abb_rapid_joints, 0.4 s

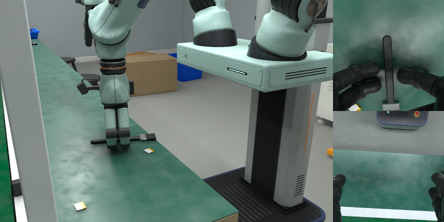R joints -19 32 -2 104 -40 62 -74, 553 -108 204, 0 0 -100, 0 100 0, 152, tips 0 -92 177, 15 90 178, -15 90 178. L joints 3 51 6 101 -54 43 100, 598 190 2, 0 0 -100, -29 -96 0, 26, tips 0 25 158, 15 -23 159, -15 -23 159. Torso joints 492. Camera 822 896 341, -43 -84 -34, -89 46 -1
T_ROB_R: MoveAbsJ [-19.0,31.8,-1.6,104.1,-39.8,61.7,-73.5], vmax, fine, tool0;
T_ROB_R: g_MoveTo 152.3;
T_ROB_R: Set_thumb [0.0,-91.8,176.7];
T_ROB_R: Set_index [15.2,90.2,178.2];
T_ROB_R: Set_middle [-15.2,90.2,178.2];
T_ROB_L: MoveAbsJ [3.0,50.8,5.7,100.9,-54.3,42.8,99.9], vmax, fine, tool0;
T_ROB_L: g_MoveTo 25.7;
T_ROB_L: Set_thumb [0.0,25.2,158.2];
T_ROB_L: Set_index [15.2,-23.0,159.5];
T_ROB_L: Set_middle [-15.2,-23.1,159.4];
Set_torso [492.0];

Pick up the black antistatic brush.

T_ROB_R: MoveAbsJ [-19.0,31.9,-1.6,103.9,-39.8,61.8,-73.6], vmax, fine, tool0;
T_ROB_L: MoveAbsJ [3.1,51.3,5.6,100.7,-54.4,42.5,99.9], vmax, fine, tool0;
T_ROB_L: g_MoveTo 16.6;
T_ROB_L: Set_thumb [0.0,20.2,159.0];
T_ROB_L: Set_index [15.2,-19.0,160.4];
T_ROB_L: Set_middle [-15.2,-19.1,160.3];
